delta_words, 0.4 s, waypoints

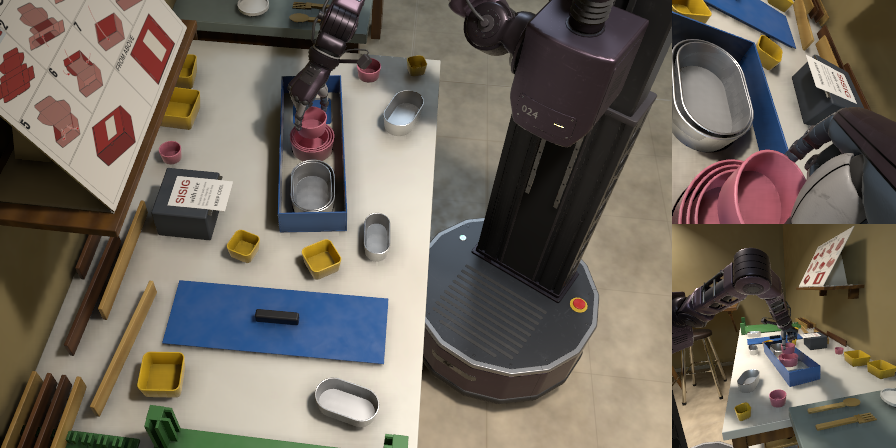R -51 1091 1115, 0 100 0, -69 -1 -73, 41, tips 13 3 105, 13 75 106, 6 38 53, -9 35 47, -18 35 43. Base. Camera 1196, 0 79 61, 100 0 0

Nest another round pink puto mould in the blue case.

R right 1 down 6 away 1 tipaway 0 close 15t500520499i502481499m500500500r500500500l500500500 B500500500
